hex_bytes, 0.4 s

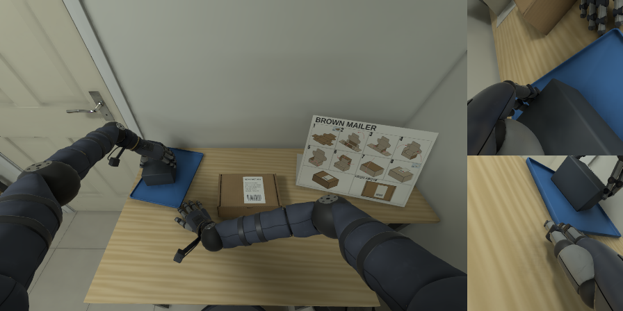R -143 735 292, -8 99 10, -59 -13 80, 30, tips 56 104 75, 31 143 97, 3 154 102, -18 145 98, -40 123 86. L -316 641 528, -8 98 18, -100 -7 -2, 96, tips 24 21 120, 21 -113 121, 5 -108 125, -12 -106 122, -28 -101 104. Base. Head 0 48. Camera 716, 0 74 67, 100 0 0

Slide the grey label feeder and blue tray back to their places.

7B77C77FD800800800BB28008008007F38267DC8148177E28008008008008008008188067F18027FF82F00082180C80C8008008008008008008008008008008008008018007FD800800
